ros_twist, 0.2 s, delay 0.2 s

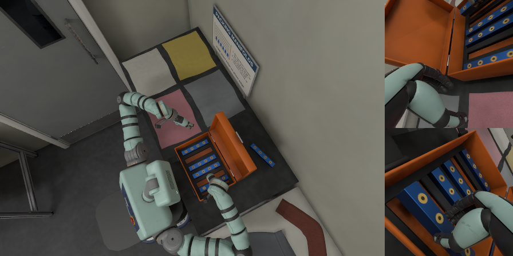R 438 -75 68, 12 -27 -96, 0 96 -27, 19, tips 13 23 104, 18 54 105, 3 55 106. L 437 258 137, 13 12 -98, -69 73 0, 43, tips 12 -11 104, 18 -67 105, 4 -67 105. Base. Camera 359 -184 1319, 8 33 -94, 90 -44 -7

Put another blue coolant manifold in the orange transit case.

right_twist: {linear: {x: 0.000, y: -0.004, z: -0.022}, angular: {x: 0.00, y: 0.00, z: 0.00}}
right_gripper: {position: 0.005}
right_thumb: {thumb_x: 0.000, thumb_y: -0.014, thumb_z: 0.005}
right_index: {index_x: -0.004, index_y: 0.005, index_z: 0.001}
right_middle: {middle_x: 0.000, middle_y: 0.000, middle_z: 0.000}
left_twist: {linear: {x: 0.000, y: 0.000, z: 0.000}, angular: {x: 0.00, y: 0.00, z: 0.00}}
left_gripper: {position: 0.044}
left_thumb: {thumb_x: 0.000, thumb_y: 0.000, thumb_z: 0.000}
left_index: {index_x: 0.000, index_y: 0.000, index_z: 0.000}
left_middle: {middle_x: 0.000, middle_y: 0.000, middle_z: 0.000}
cmd_vel: {linear: {x: 0.000, y: 0.000}, angular: {z: 0.00}}
